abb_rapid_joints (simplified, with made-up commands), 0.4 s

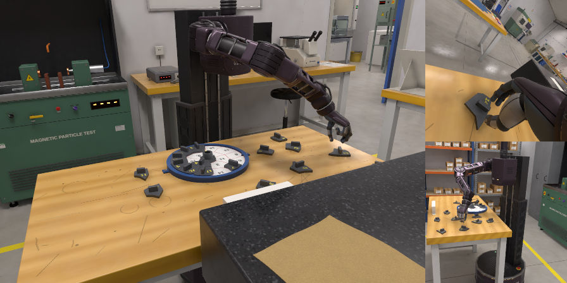R joints 81 6 -118 88 39 -47 80, 491 117 64, -1 -1 -100, 85 53 -1, 25, tips 12 21 104, 20 58 105, 5 58 105, -8 33 55, -18 33 50. Torso joints 703. Base. Camera 983 -960 497, -69 63 -36, 68 73 -3
MoveAbsJ [81.3,5.7,-118.0,87.9,39.3,-46.6,79.8], v10, fine, tool0;
g_MoveTo 24.9;
Set_thumb [12.4,20.8,104.4];
Set_index [20.2,58.2,105.3];
Set_middle [5.4,58.3,105.3];
Set_ring [-8.1,33.4,55.2];
Set_little [-18.1,33.1,49.6];
Set_torso [702.7];
Set_base [0.0,0.0,0.0];

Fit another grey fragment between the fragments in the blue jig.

MoveAbsJ [78.0,3.5,-117.2,81.4,39.5,-43.0,74.7], v80, fine, tool0;
g_MoveTo 24.7;
Set_thumb [12.5,20.6,104.4];
Set_index [20.2,58.3,105.3];
Set_middle [5.3,57.8,105.3];
Set_ring [-8.2,33.3,55.2];
Set_little [-17.9,33.1,49.4];
Set_torso [704.0];
